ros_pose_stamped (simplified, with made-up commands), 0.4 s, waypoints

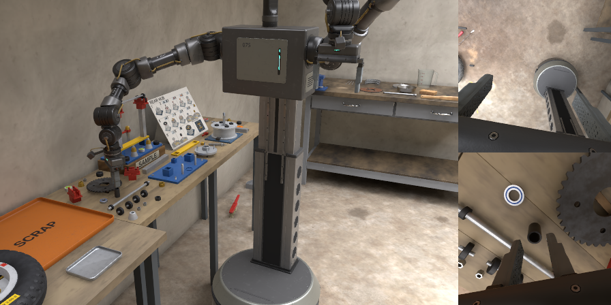R 487 -493 67, 0 0 -100, -53 -85 0, 33. L 450 373 541, 0 0 -100, 0 -100 0, 110. Base. Camera 1662 646 785, -83 -43 -35, -46 89 0
right_pose: {position: {x: 0.4870, y: -0.4926, z: 0.0666}, orientation: {x: -0.962, y: 0.274, z: 0.000, w: 0.002}}
right_gripper: {position: 0.0327}
left_pose: {position: {x: 0.4496, y: 0.3730, z: 0.5411}, orientation: {x: -1.000, y: 0.000, z: 0.000, w: 0.000}}
left_gripper: {position: 0.1100}
base: {forward: 0.0000, left: 0.0000, turn_left: 0.000}

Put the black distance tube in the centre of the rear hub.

right_pose: {position: {x: 0.4863, y: -0.4925, z: 0.0442}, orientation: {x: -0.960, y: 0.279, z: 0.001, w: 0.001}}
left_pose: {position: {x: 0.4493, y: 0.3742, z: 0.5408}, orientation: {x: -1.000, y: 0.000, z: 0.000, w: 0.000}}
